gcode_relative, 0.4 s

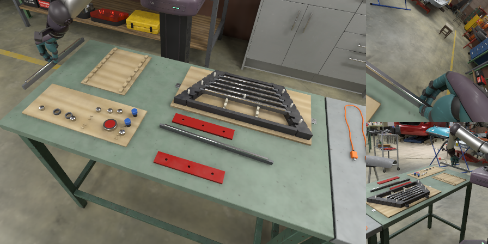R 577 -288 927, 0 0 -100, 0 -100 0, 2, tips 15 39 124, 24 56 125, 7 57 125, -10 41 57, -20 37 57. Base. Camera 1174 442 1525, -61 -17 -77, -32 95 4

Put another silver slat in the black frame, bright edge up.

G91 G1 X-4.6 Y39.6 Z45.2 A-2.7 B1.6 C8.1 S0.0
